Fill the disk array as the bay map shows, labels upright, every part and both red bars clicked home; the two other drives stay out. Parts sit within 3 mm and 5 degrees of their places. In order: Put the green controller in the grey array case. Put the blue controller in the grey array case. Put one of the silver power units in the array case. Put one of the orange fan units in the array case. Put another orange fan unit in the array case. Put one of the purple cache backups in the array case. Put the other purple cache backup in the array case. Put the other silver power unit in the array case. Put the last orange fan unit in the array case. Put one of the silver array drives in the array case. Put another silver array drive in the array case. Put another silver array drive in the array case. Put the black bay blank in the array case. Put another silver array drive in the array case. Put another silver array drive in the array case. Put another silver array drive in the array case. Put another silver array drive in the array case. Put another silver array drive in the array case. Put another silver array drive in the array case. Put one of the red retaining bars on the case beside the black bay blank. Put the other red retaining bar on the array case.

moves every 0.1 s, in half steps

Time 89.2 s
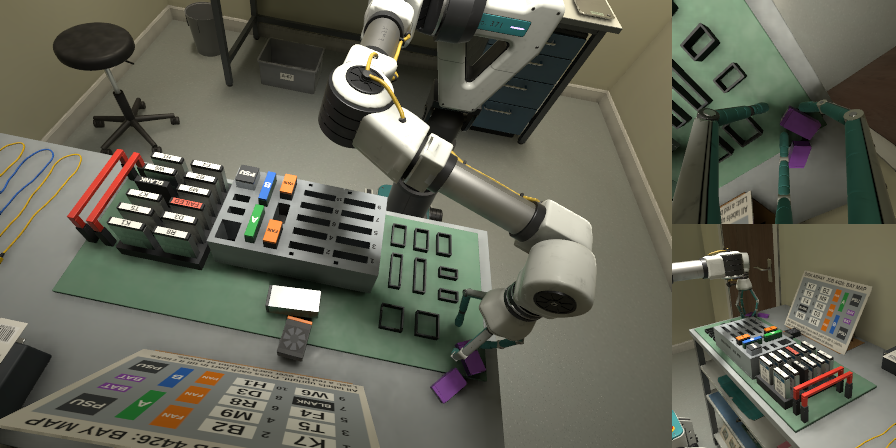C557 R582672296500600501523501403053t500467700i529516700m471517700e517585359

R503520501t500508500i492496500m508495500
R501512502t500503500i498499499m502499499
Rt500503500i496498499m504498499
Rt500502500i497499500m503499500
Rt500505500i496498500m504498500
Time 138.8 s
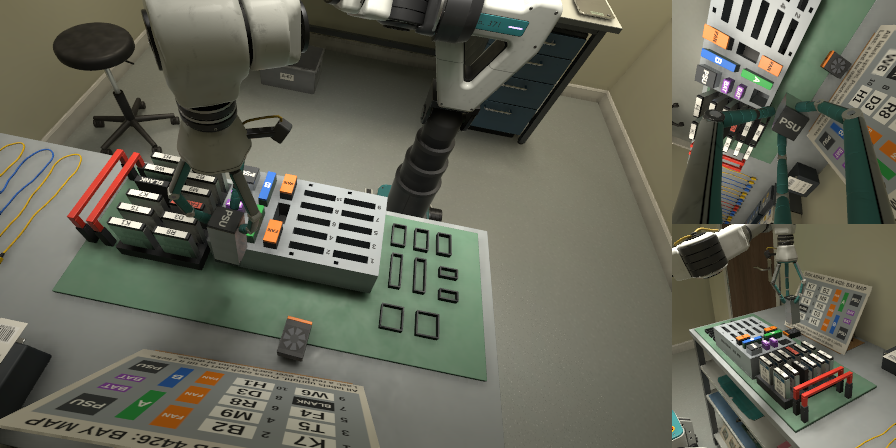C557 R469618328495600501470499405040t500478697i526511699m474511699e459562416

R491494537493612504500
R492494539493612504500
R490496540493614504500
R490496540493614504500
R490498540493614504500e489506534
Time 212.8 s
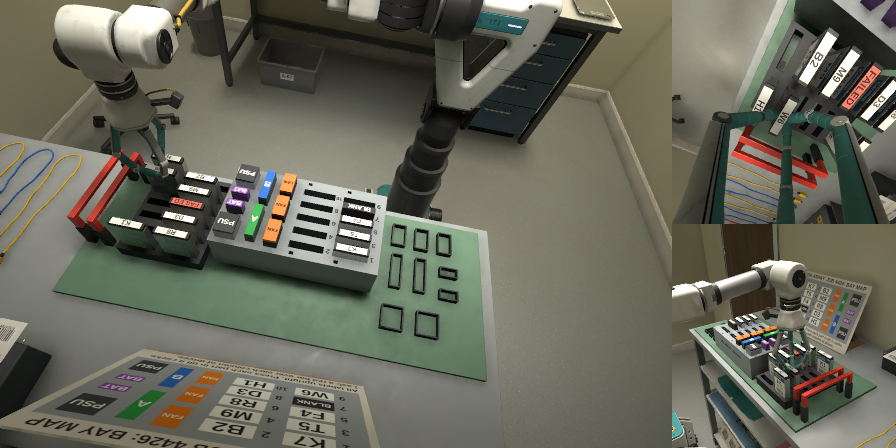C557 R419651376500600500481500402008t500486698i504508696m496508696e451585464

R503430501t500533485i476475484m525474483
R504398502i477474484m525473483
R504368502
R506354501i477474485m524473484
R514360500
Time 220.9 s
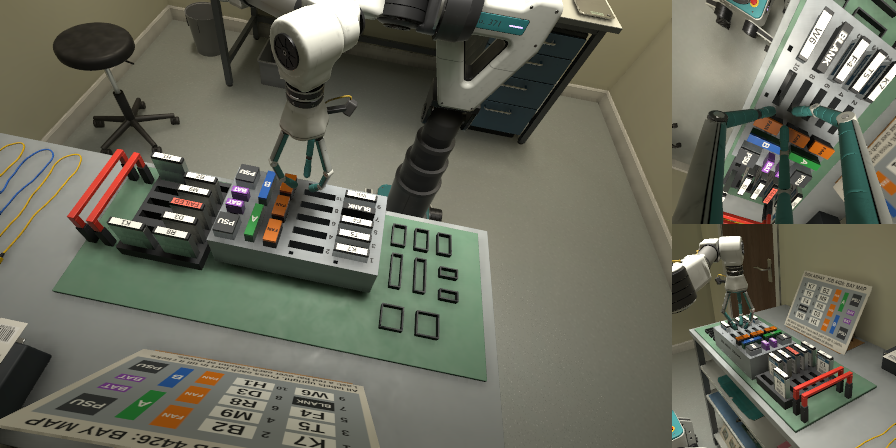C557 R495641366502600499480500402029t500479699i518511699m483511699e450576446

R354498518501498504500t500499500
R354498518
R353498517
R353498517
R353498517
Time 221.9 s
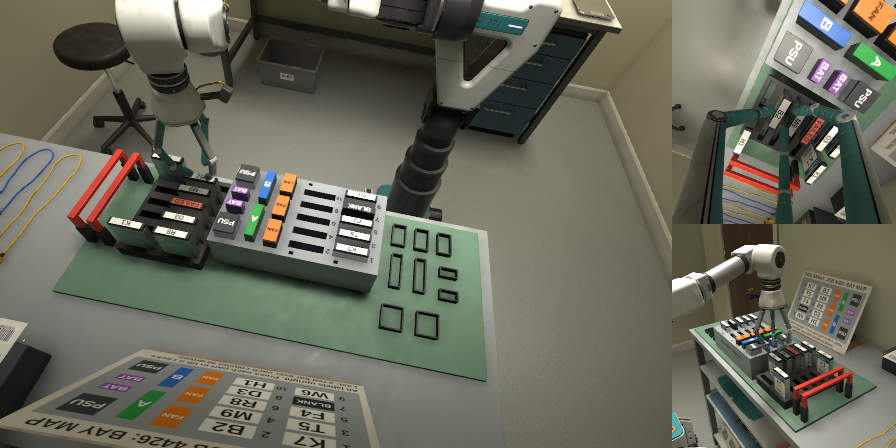C557 R443644372501600500481500402030t500478699i518511699m482511699e451585463

R482518505
hold
R499502503
hold
hold
hold
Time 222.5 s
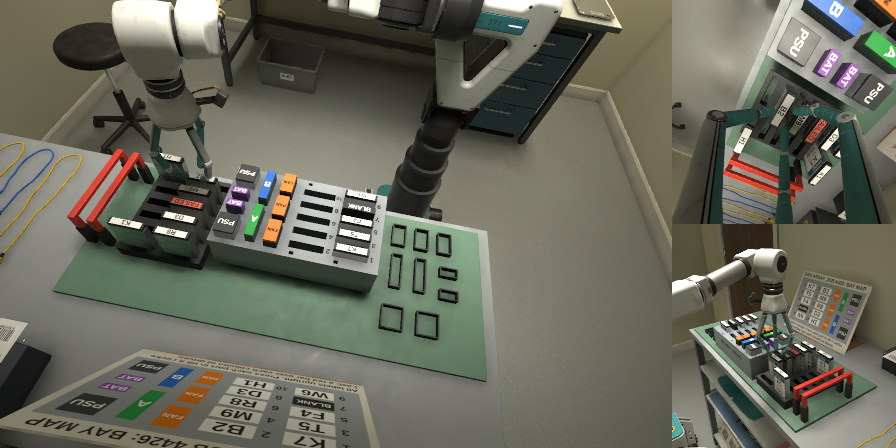C557 R441646372500600500481500402030t500478699i518511699m482511699e451586463

R504510499498498501500
R506522498
R504528499
R504528499t500502500i498498500m502498500
R503520501500500500500t500505500i496497500m504497500
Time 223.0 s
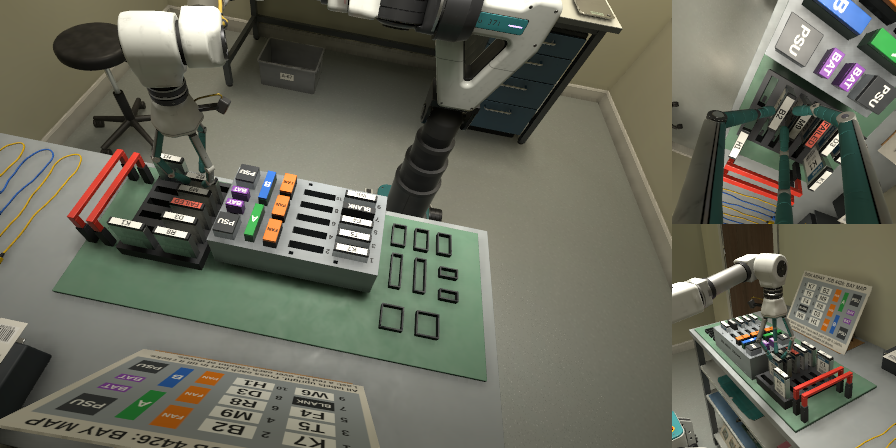C557 R441650372500600500482500402030t500478699i518511699m482511699e451586464

hold
R503504501t500505500i496498500m504498500
Rt500500501i496498500m504498500
Rt500512496i485491494m514491494
Rt500524490i471483486m528483486
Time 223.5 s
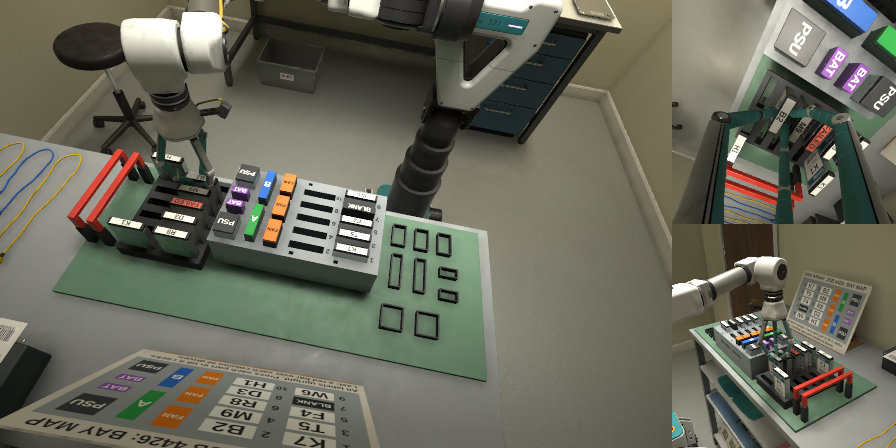C557 R441651372500600500482500402016t500483700i511507699m489507699e451586463

Rt500534484i464478478m536478478
R504494502t500533485i473478483m528478483
R504484502t500534485i472476482m528476482
R504468502t500532486i473475482m528475482
R503440501i473474482m527474482
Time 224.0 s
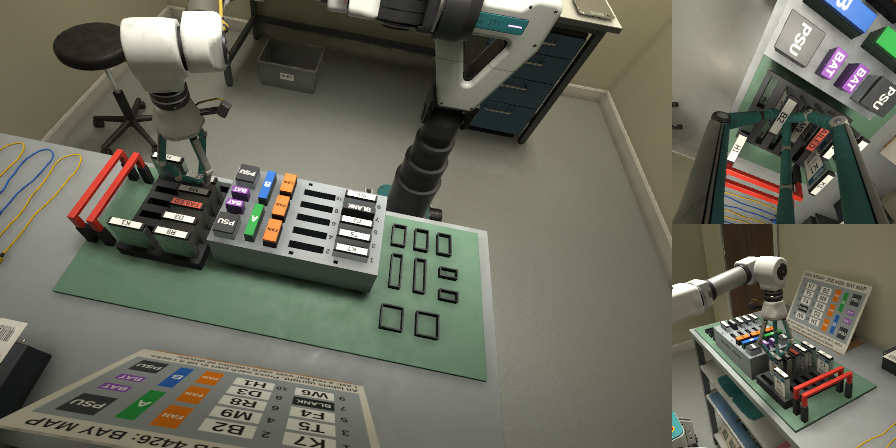C557 R441650372500600500482500402008t500486698i504507696m496507696e451586464

R503412501
R503384501t500533486i474474483m526474483
R507370500
R521364491
R537372480i475473483m525474483
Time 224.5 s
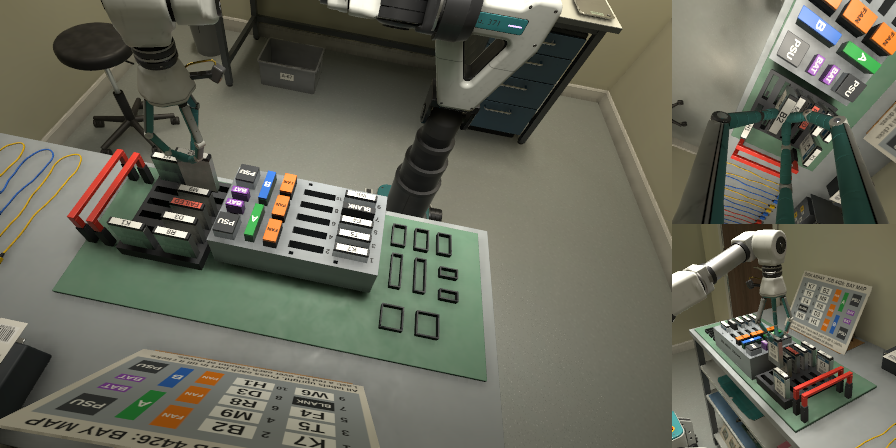C557 R442631371500600500482500402007t500485698i504506696m496506696e450583460

R564396463
R588422448
R606452436t500534485i477473483e505458430
R616474429m524473484e506458429
R619488427e510456427
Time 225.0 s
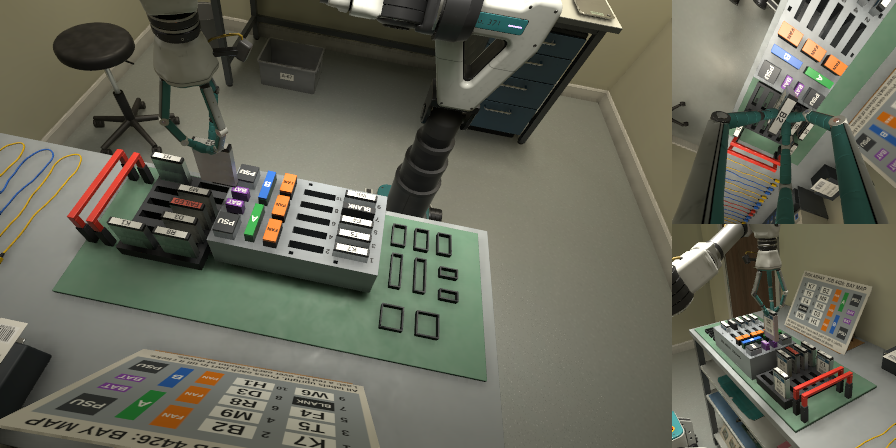C557 R457616361499600500482500402007t500484698i504506696m496506696e450575447

R622494428i478473484m523473484
R621496426
R624496426m521473485
R623498425i479473485
R621498426
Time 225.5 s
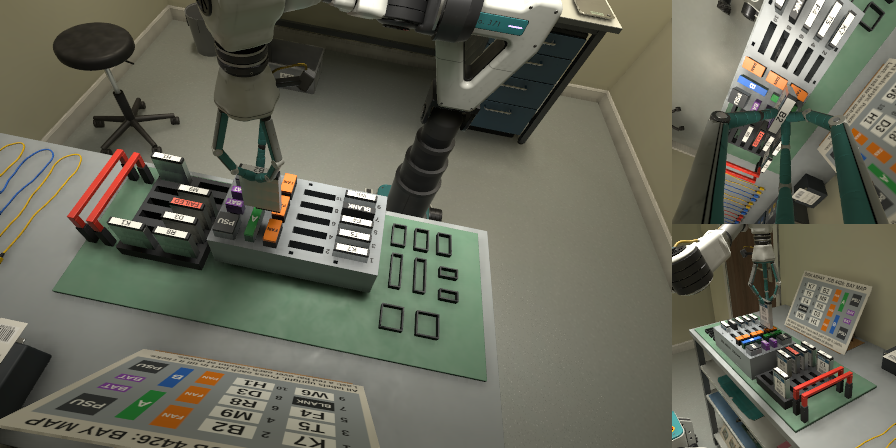C557 R478616348499600500482500402007t500484698i504505696m496505696e454567430

R614504430e531472413
R604510437t500536484i480472485m520473485e532472422
R579522456
R552530471i481472485m519473485
R527530487
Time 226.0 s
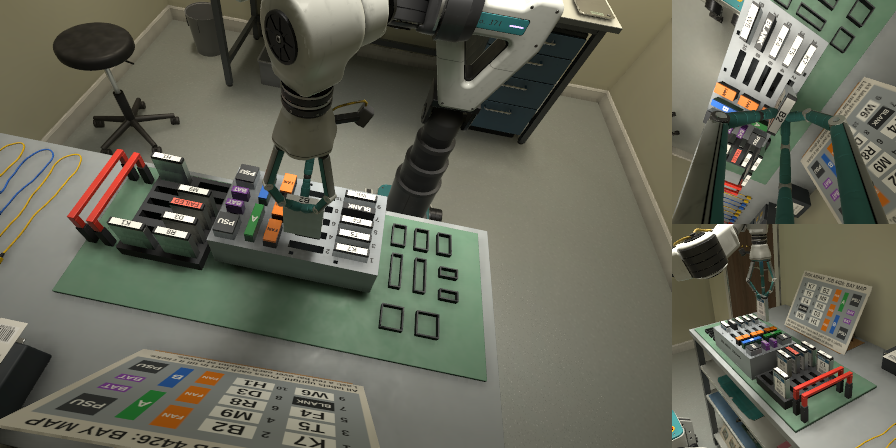C557 R498619335499600500482500402007t500483698i504505696m496505696e459562416

R512522497i482472486m518472486
R506512501
hold
Ri483472486m517472487
hold
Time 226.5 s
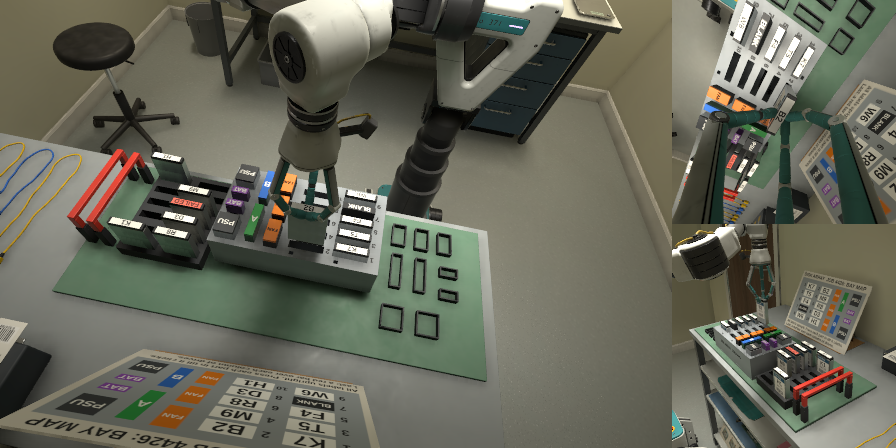C557 R499623334500600500482500402007t500483698i504504697m496504696e459564415

Ri484472487m516472487
hold
Ri485472487m514472487
R502500503497502499500
R501504504496504498500
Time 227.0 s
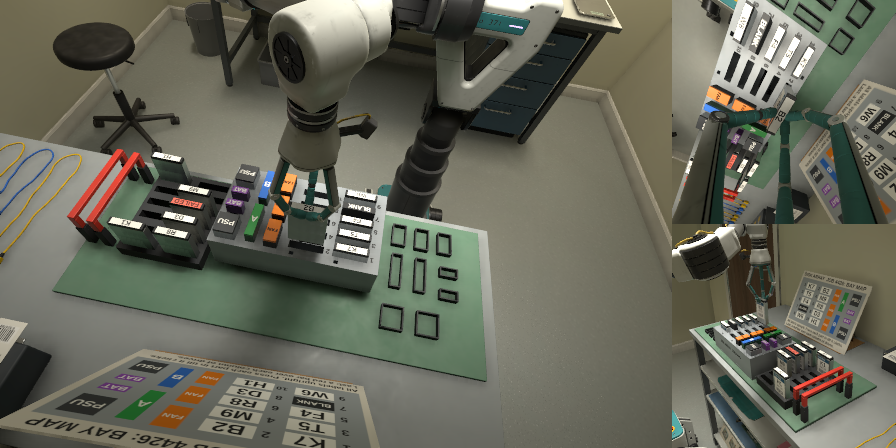C557 R499623334500600500482500402007t500482698i505504697m496504697e459564415

R501512504496504498500
R501516504
R502520503
R504520502
R504518502
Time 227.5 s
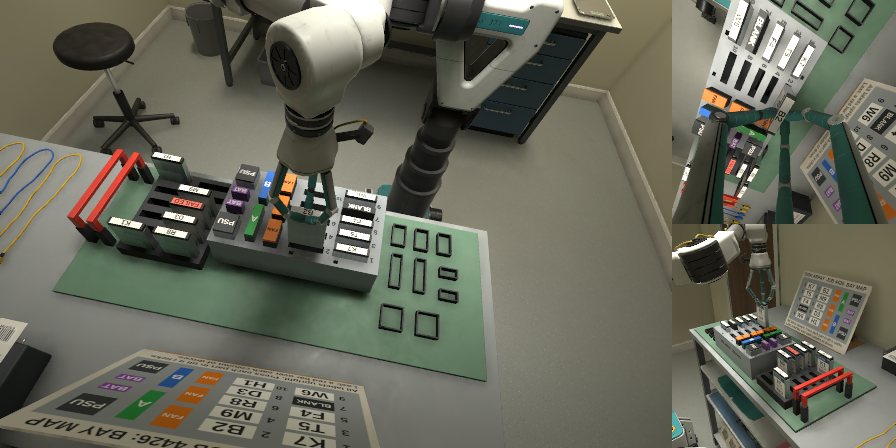C557 R499626334501600498480498402007t500482698i505504697m496504697e458566417

R504516502
R503516501
R501514502
R501510502
hold
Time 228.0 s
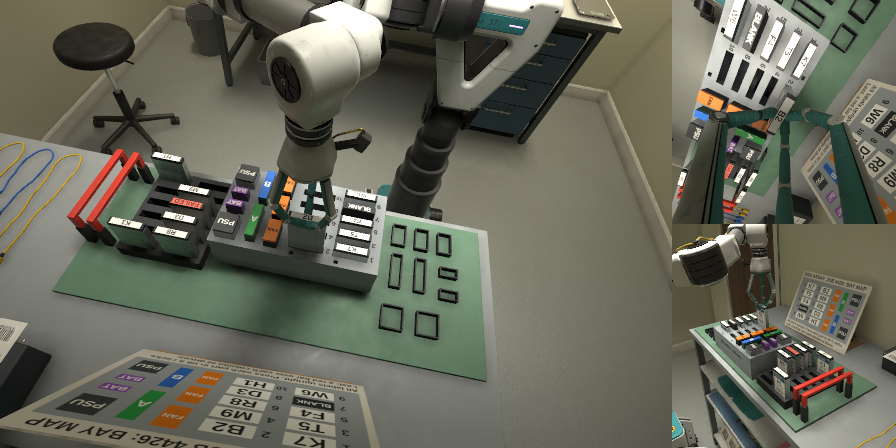C557 R499630334501600498480498402007t500482698i505504697m496504697e458567417

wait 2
R504496502
hold
R504498502t500540482i482471485m516471486
R504506502t500541481i481470484m518470485
R504520502m518470484
R502546503
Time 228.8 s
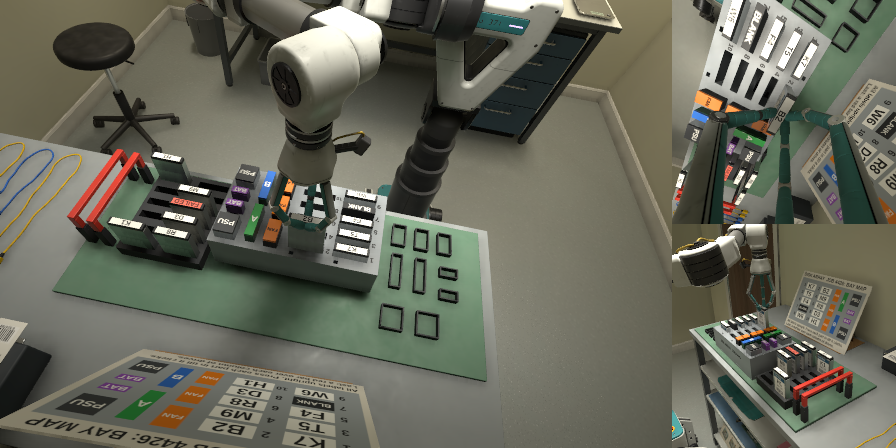C557 R499632334501600498480498402007t500483698i505504697m496504697e458568417

R502568503
R501580502e495526503
R502582503t500542480i480470483
R502576503
R502566503
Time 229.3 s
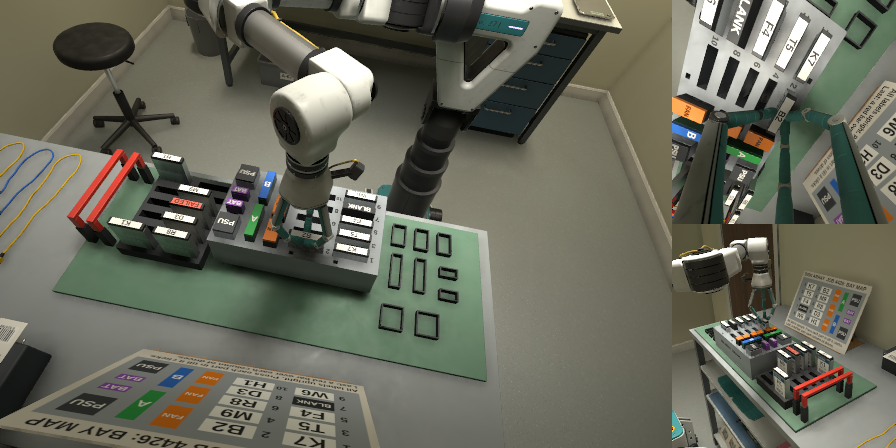C557 R499645334501600498480498402007t500483698i505504697m496504697e457573417

R502554503
R502546503
R502546503t500544480i459475471m541475471
Rt500548477i455472467m545472467
Rt500550475i453471464m547471464
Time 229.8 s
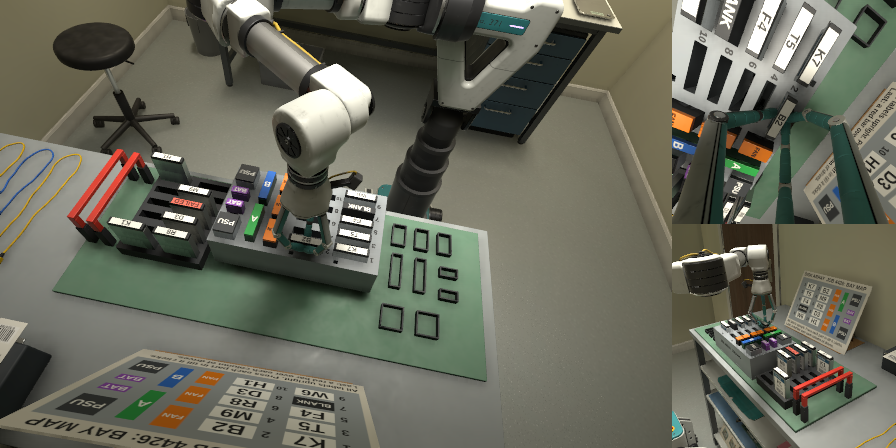C557 R499652334501600497480498402006t500484697i503505695m497505696e457575417

Rt500550475i452470463m548469463
Rt500550475m548469462
hold
R499522503t500539483i462476475m538476474
R499508503t500514496i486491494m514491494
R499492503t500499500i500500501m500500501
R501484502t500498500i501500500m499500500
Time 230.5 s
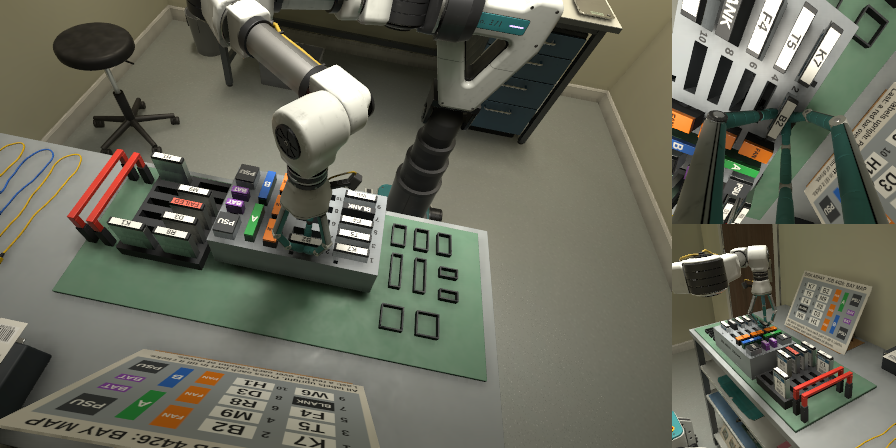C557 R499652334501600498480498402008t500483697i504506696m496506697e457575417

R501478502t500498500i501500499m499500499
R501460504t500499500m499500499
R495444508
R475440516e492482529
R449446528
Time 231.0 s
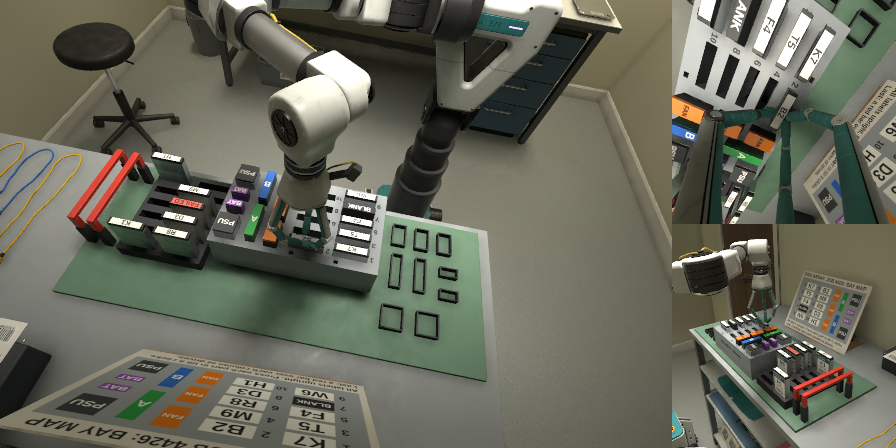C557 R498645335501600498480498402012t500480697i506506696m494507696e456573418

R417462545t500498501i507503502m493502501
R391478557t500498502i510504503m490504502
R374490563501498502500i511504503m490504502
R367494567t500500501m493502502
R366496568t500500501i504501501
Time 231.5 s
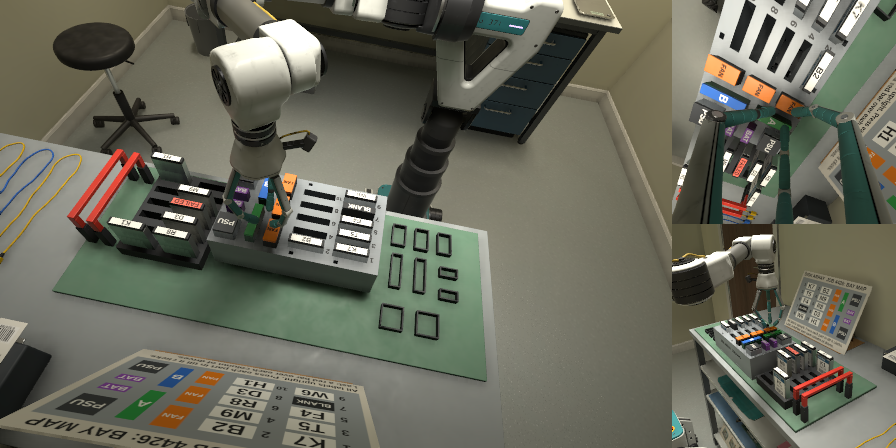C557 R477641344501600498480498402028t500478699i517510699m483511698e452576434

R364496570504500502500m498500501
R364498570
R366500568
R371506565
R385514561501498502500
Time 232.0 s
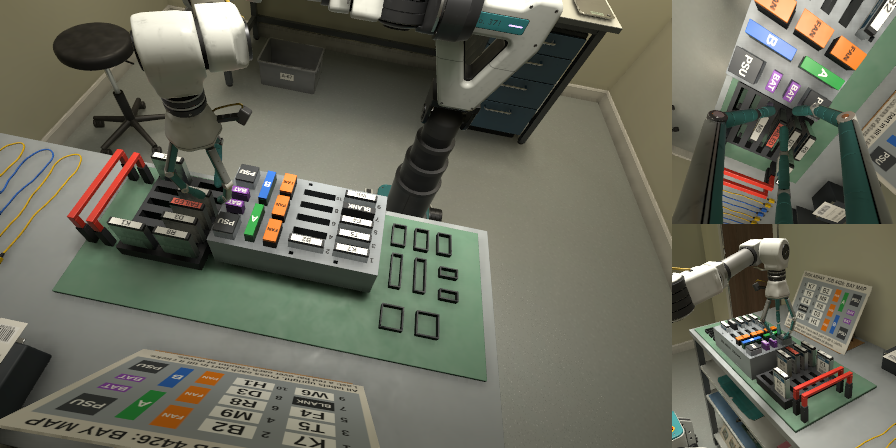C557 R451641357501600499480500402030t500478700i518511699m482511699e450581449

R415524546
R448528529
R477522515
hold
hold
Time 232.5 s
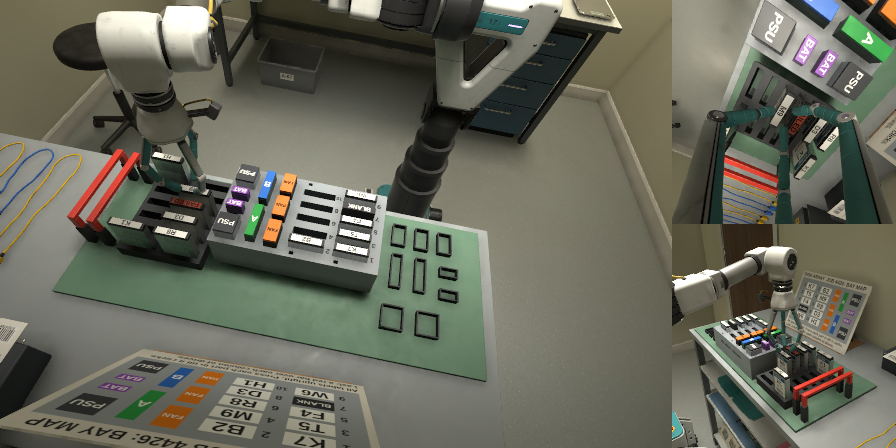C557 R439645363500600500482500402030t500478700i518511699m482511699e450583455

R501500502
hold
hold
R503510501
R504520499
R504528499
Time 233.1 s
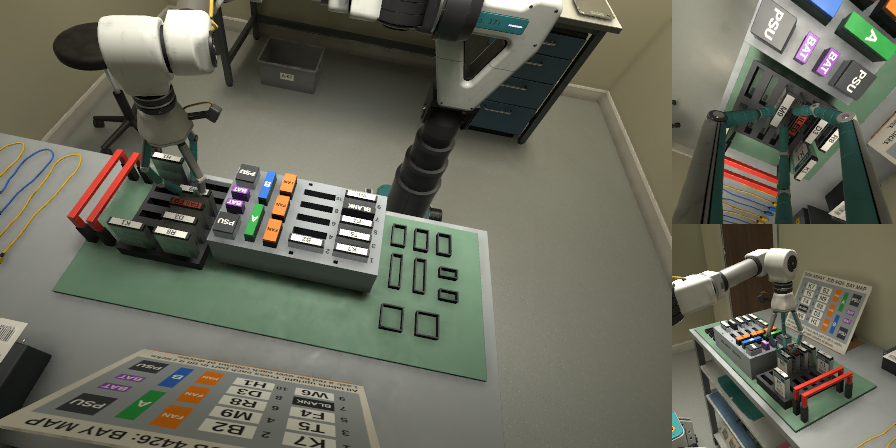C557 R439647363500600500481500402030t500478700i518511699m482511699e450583455

R506528501t500503500i498499500m502499500
R504520502t500505500i496498500m504498500
R504512502t500505500
Rt500505500i496498500m504498500
Rt500501500i496498500m504497500
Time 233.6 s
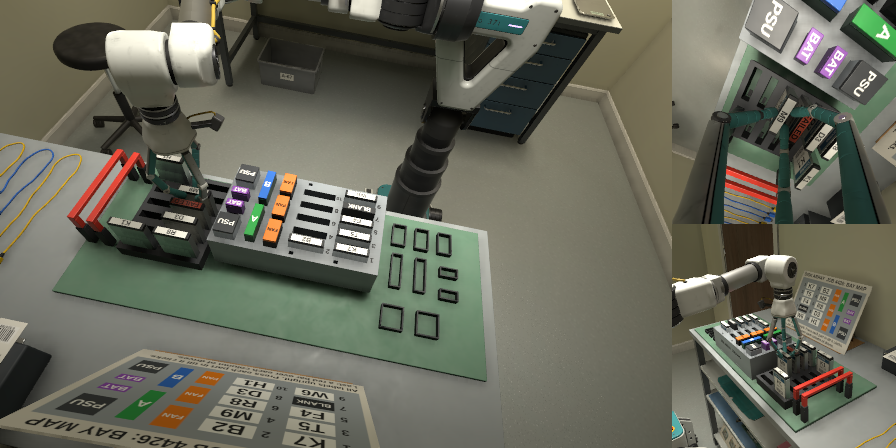C557 R439651363500600500481500402022t500483700i515509699m485509699e450584455

Ri496497500m504497500
Rt500513496i487491495m514491495
Rt500527489i474484486m527484486
R501494502t500536483i465478479m535478478
R501482502t500532486i476479485m524479485
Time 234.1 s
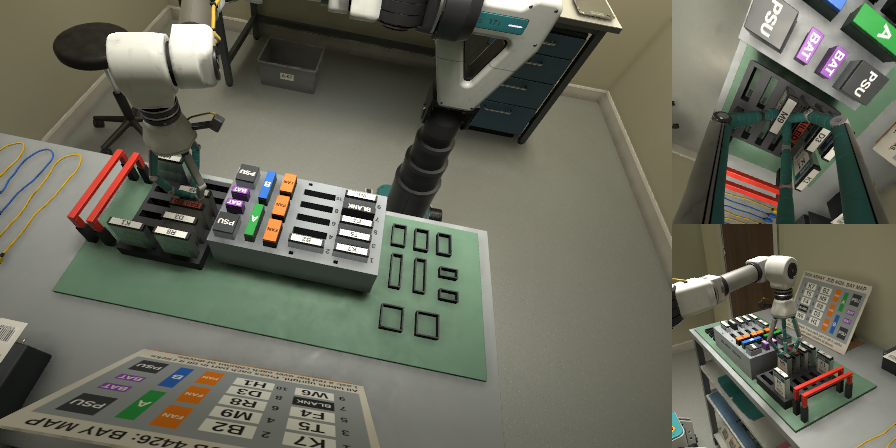C557 R439652363500600500481500402008t500486698i504508696m496508697e450584455

R503464501i478478486m522477486
R503432501t500531487i476475484m524475484
R504400502t500532486i475474483m524474483
R504370502
R507354500i476474484m523473484
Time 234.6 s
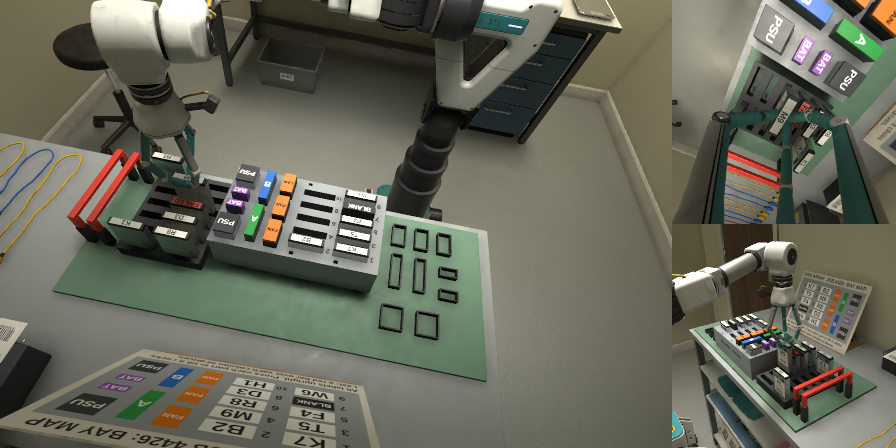C557 R439639363500600500481500402008t500486698i504507696m496507696e450582454

R526358495
R546372487i477473484m522473484
R580406476
R610438467i478473484m522473484e508460457
R633466459e508458457
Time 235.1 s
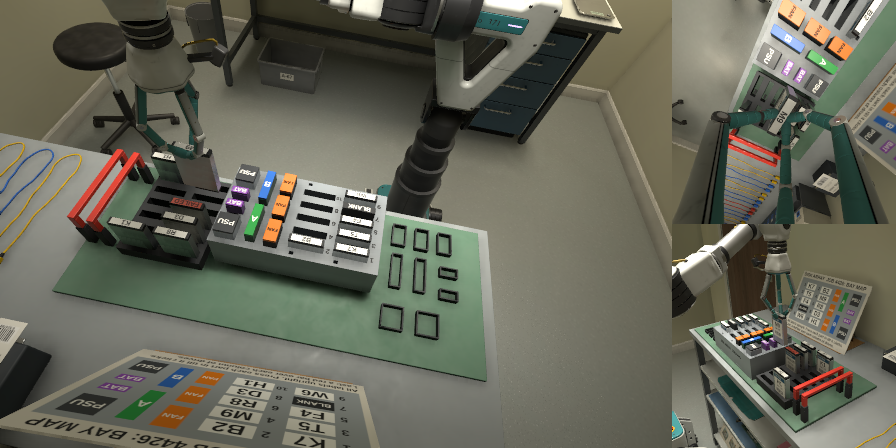C557 R449617360500600500481500402007t500485698i504506696m496506696e450577446

R644484457t500534485i480473485m521473484
R648492456
R647496454i481473485m519473485
R649496453
R649498453
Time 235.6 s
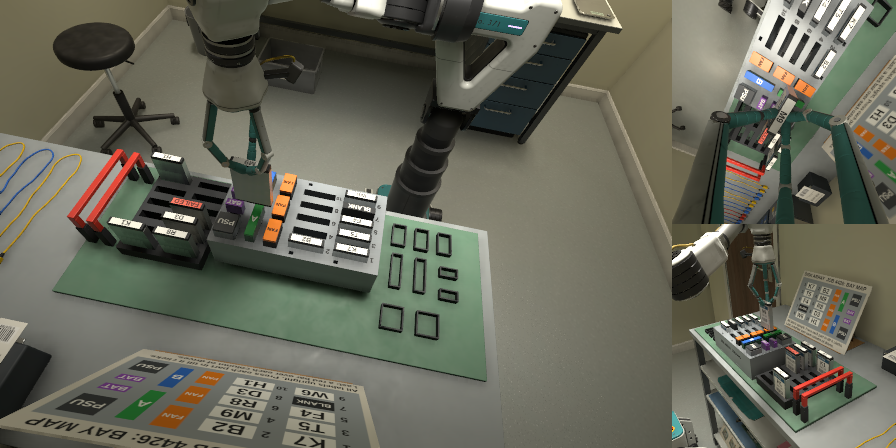C557 R476616350499600500481500402007t500484698i504506696m496506696e453569435

R644502457i482473486m518472486e523470425
R631508460e525470429
R600520471i483473486m516472486
R567532482
R536532493i484473487m515472487
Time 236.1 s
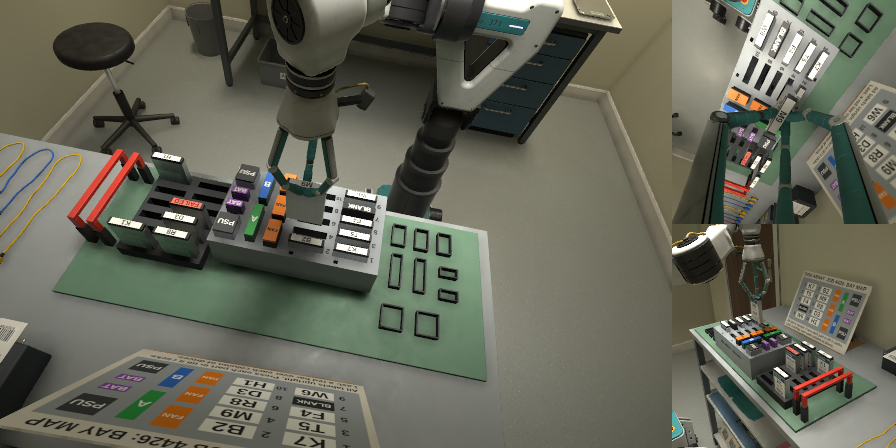C557 R499619343499600500481500402007t500484698i504505696m496505696e457564422

R518524498
R507512500t500536484i485472487m514472487
hold
Ri487472488m513472488
hold
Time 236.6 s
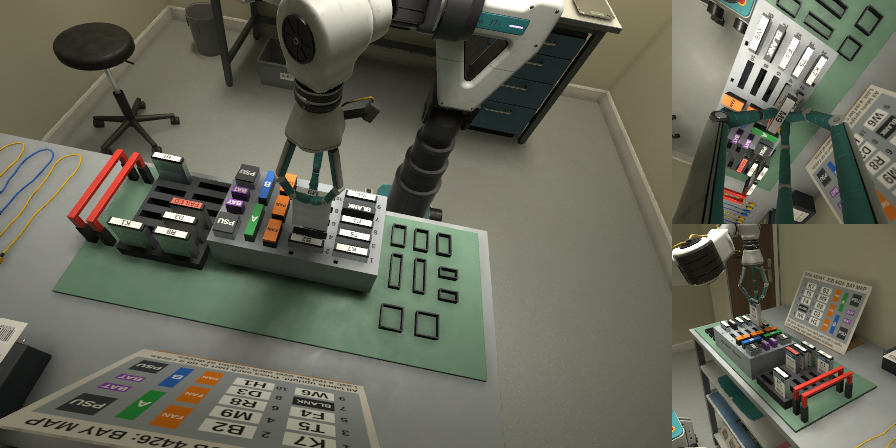C557 R501622342500600500481500402007t500483698i504505696m496504696e457565421

hold
R502510503499500498500
R502524506
R502532506
R501528504497498499500
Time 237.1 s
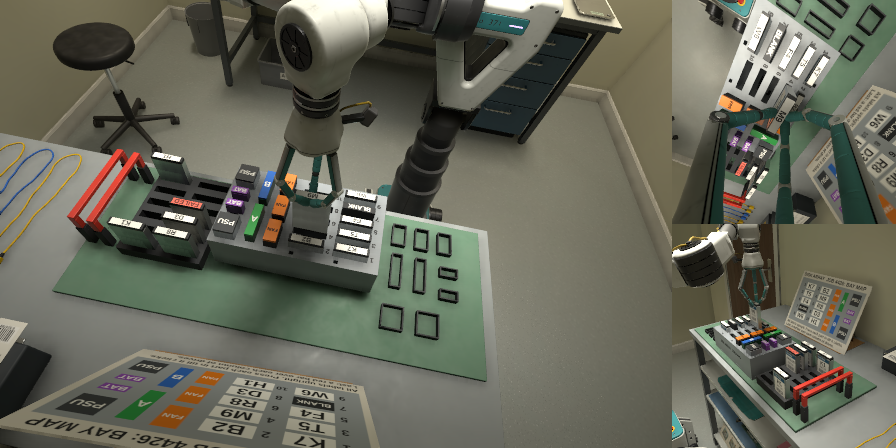C557 R501626342501600500481500402007t500483698i504504696m496504696e456567422

R502522503
R504516502
R504516502500500500500
R503514501
R503510501
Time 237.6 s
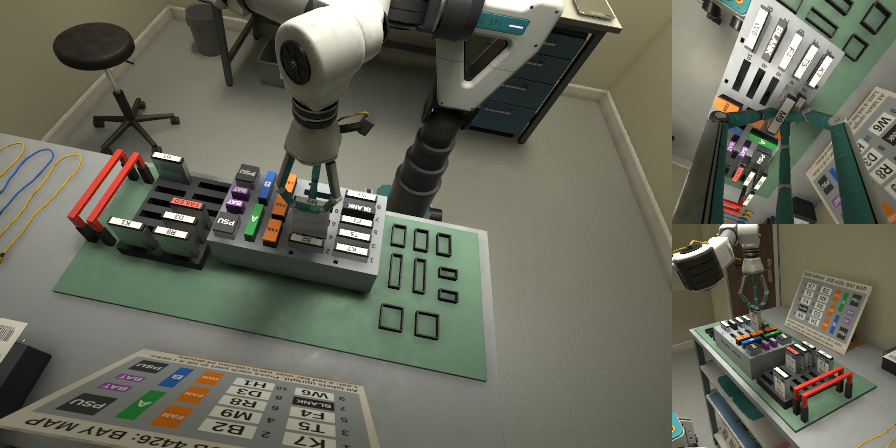C557 R501630342501600499482499402007t500483698i504504696m496504696e456569422

hold
hold
hold
hold
R502506503t500543479i480469483m519469483
R502520503t500545478i478468482m521468482
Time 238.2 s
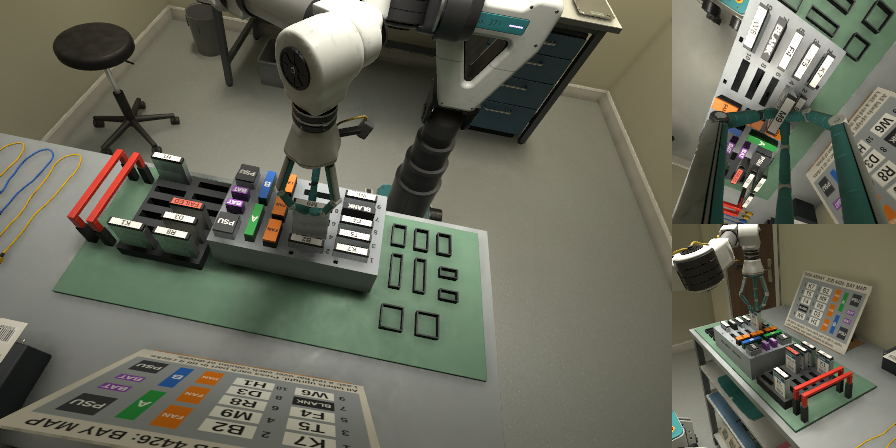C557 R501632342501600499482499402007t500483698i504504696m496504696e455569422

R502546503i478468481m522468481
R502570503t500545477
R504582502e494528506
R504584502e495526503
R504574502t500546477i476467480m523467480e496524505
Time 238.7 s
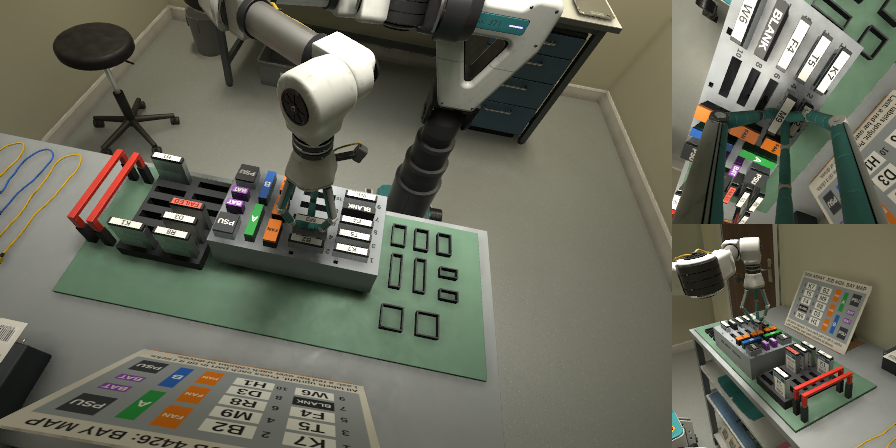C557 R501646342501600499482499402007t500483698i504505696m496505696e455573423

R502566503t500546476m524466479e498522501
R502554503t500547476i475466479
R502548503
R502546503t500550476i455472465m546472465
Rt500551476i454471465m547471464
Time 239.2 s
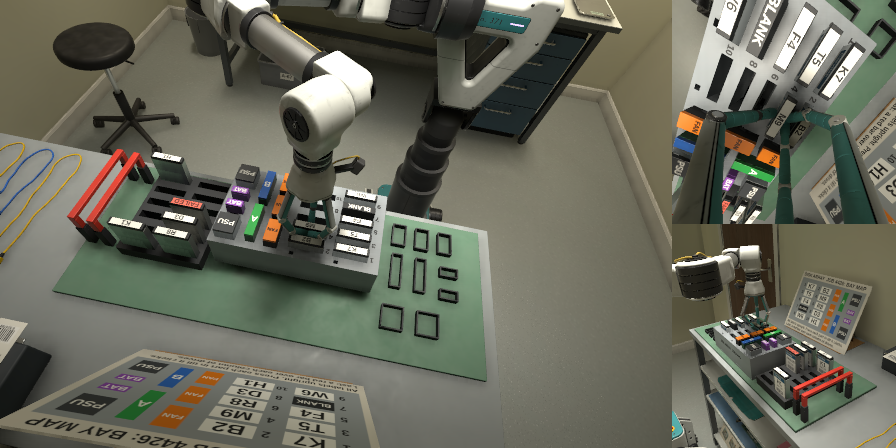C557 R501651342500600498482498402005t500483696i503504695m497504695e455576422

Rt500551475
Ri454471465
hold
hold
R501514504t500527491i475484486m526484486
R501498504t500499500i500500501m500500501
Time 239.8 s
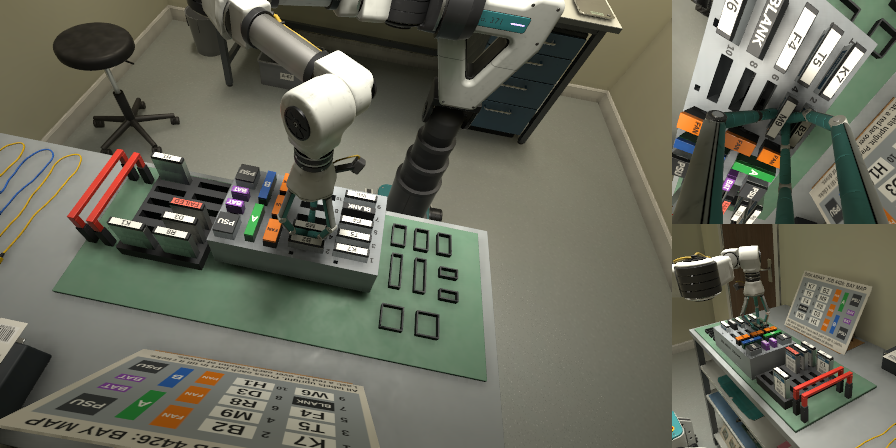C557 R501651342500600497482497402006t500484696i503505695m497505695e454576423

R501492502m499500500
R501484502t500497500i501500500m499500500
R499466503
R494448502m499500500
R474440500
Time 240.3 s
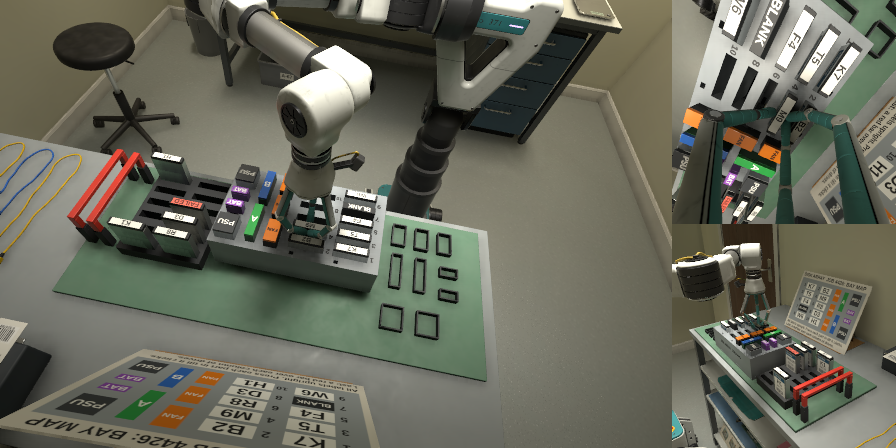C557 R500648342501600499482499402012t500480696i506507696m494507696e454575423

R446444497t500501500
R410460494t500499501i504501501m496501501
R380478492501500502500t500498502i509503502m491504502e491504537
R362490490t500498502i511504503m490504502e491506537
R352494489t500499502i509503503m492503502e492506532
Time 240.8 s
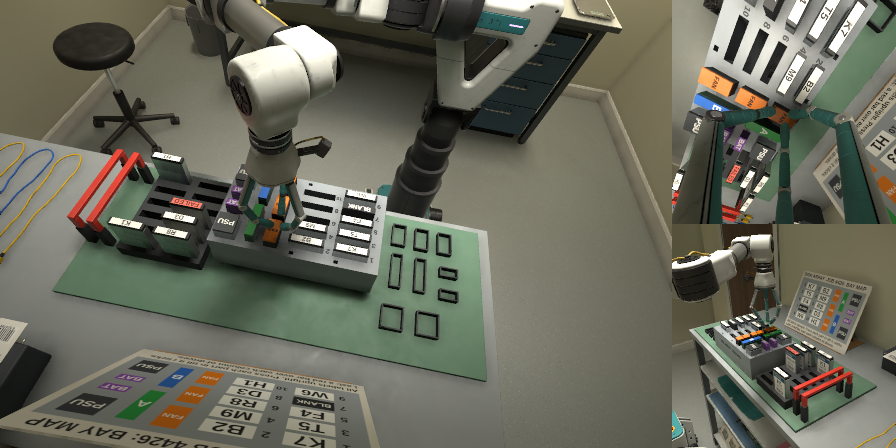C557 R483641341501600499482499402023t500479698i513509697m487509698e453575428

R349496488i505502502m495502501e494508520
R348496490m497501501e496508512
R348498490501502502500e498506501
R349498488e502504492
R356504488i501500500e504504483
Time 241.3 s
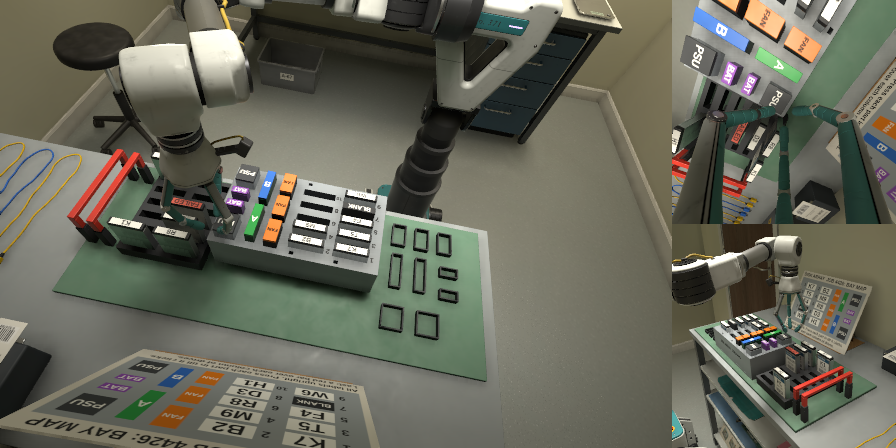C557 R453641338501600500481500402030t500478699i518510699m482511699e452575431

R370512491e505504478
R403522494501500504500
R438526497
R471520500
hold
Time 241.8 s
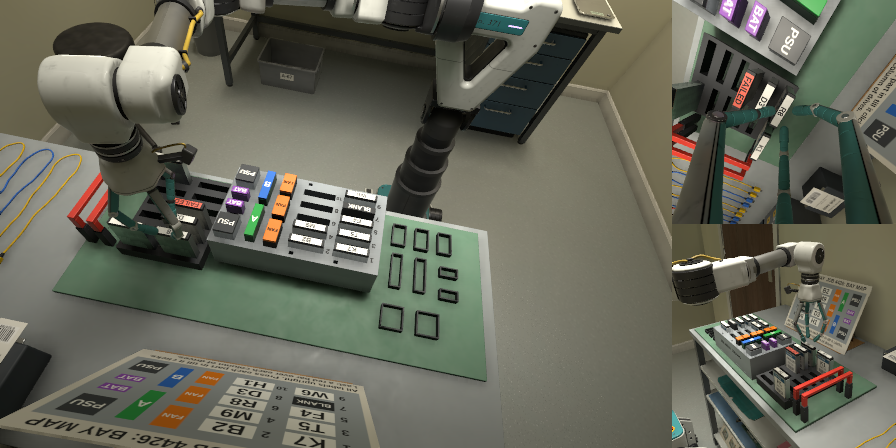C557 R434645337500600500481500402030t500478699i519510699m482511699e453576428

hold
hold
hold
R503510501
R504522499
R504530499
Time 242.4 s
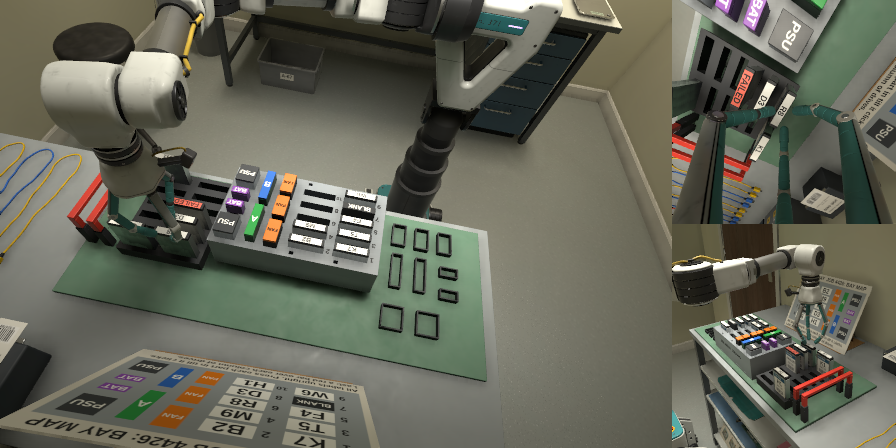C557 R434647337500600500481500402030t500478699i519510699m482511699e453577428

R504530499t500502500i498499500m502499500
R504522502t500504500i496498500m504498500
R504512502t500504500
Rt500504500i496498500m503498500
Rt500504500i496498500m503498500
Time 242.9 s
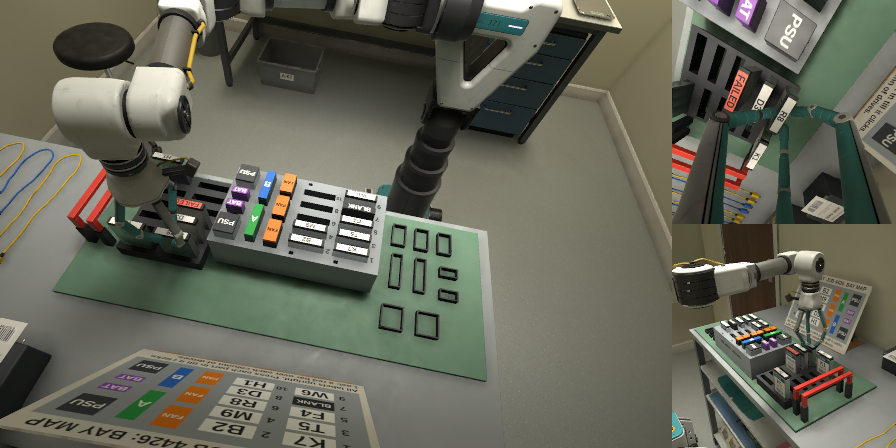C557 R434651337499600500481500402021t500482699i514509699m486509699e453578428

Rt500499500i496498500m503498500
Rt500506498i493496497m507496497
Rt500519493i479487490m521487490
Rt500531487i466479481m534480481
R504486502t500534485i467477480m532477481
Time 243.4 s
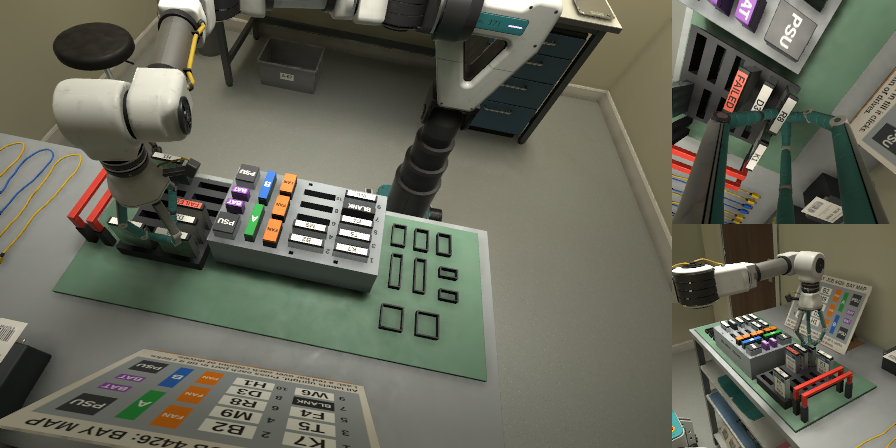C557 R434652337500600500481500402008t500485698i504507696m496507696e453578428

R504468502t500535485i471477482m528477483
R504436502t500534485i472476482m527476483
R504408502t500533486i473475482
R504380502m526475484e507466486
R507366503e510456486
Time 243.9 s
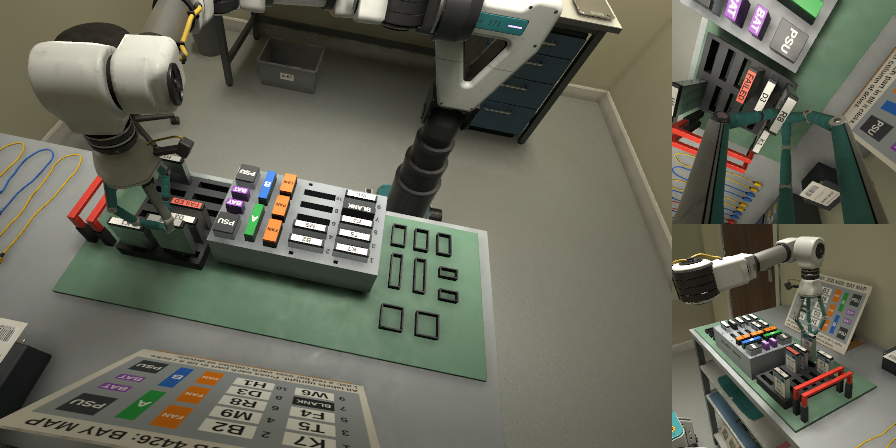C557 R434638337500600500481500402007t500485698i504506696m496506696e453576427

R517362504i474474483m525475484
R534370509
R566398517
R595426522t500534485m524474484
R621458528
